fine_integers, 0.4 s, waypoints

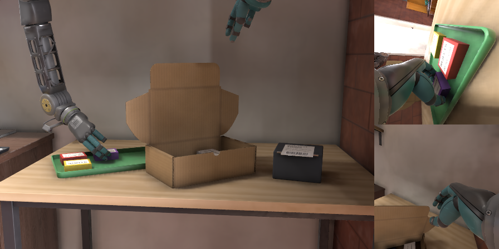R 306 0 1149, 5 45 -89, 78 54 31, 30, tips 15 24 124, 24 69 125, 6 69 125, -10 40 66. L 184 368 805, 58 -42 -70, 58 81 0, 49, tips 15 -15 124, 23 -78 126, 7 -78 125, -10 -40 63. Base. Camera -621 -518 1095, 80 57 -17, 58 -81 0
30632,24,114947,-12885,-26161,-6533,2970,1478,2435,12438,2368,6894,12533,598,6916,12499,-994,4031,6597,18390,36822,80518,7195,22576,-3066,4890,1543,-1455,12449,2340,-7845,12558,664,-7845,12518,-974,-4013,6302,0,0,0

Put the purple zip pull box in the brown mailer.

30631,48,114963,-12882,-26164,-6542,3016,1513,2444,12385,2367,6914,12537,595,6849,12476,-993,4002,6620,17593,36017,88396,6716,22687,-2914,3390,1734,-4325,11755,2230,-6150,12260,554,-6147,12121,-973,-4068,5822,1,-4,2
